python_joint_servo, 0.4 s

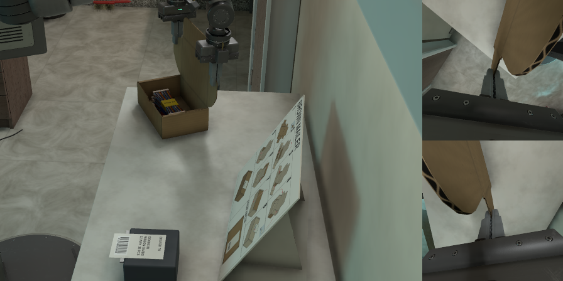R joints 101 14 -128 82 -55 17 -108, 585 -167 185, -2 3 -100, 100 -5 -2, 2. L joints 96 11 -118 76 -64 15 -112, 590 133 186, -2 -4 -100, -100 -3 3, 2. Torso joints 825. Base. Camera -102 -1604 1010, 36 76 -54, 91 -41 3
right.servo_j([1.762, 0.241, -2.226, 1.426, -0.965, 0.300, -1.878])
right.gripper.move(0.002)
left.servo_j([1.684, 0.195, -2.062, 1.328, -1.114, 0.253, -1.950])
left.gripper.move(0.002)
torso.move(0.825)
base.move(0.000, 0.000, 0.000)

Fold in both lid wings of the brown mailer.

right.servo_j([1.713, 0.290, -2.080, 1.538, -1.082, 0.164, -1.218])
right.gripper.move(0.000)
left.servo_j([1.630, 0.240, -1.920, 1.444, -1.218, 0.115, -1.287])
left.gripper.move(0.000)
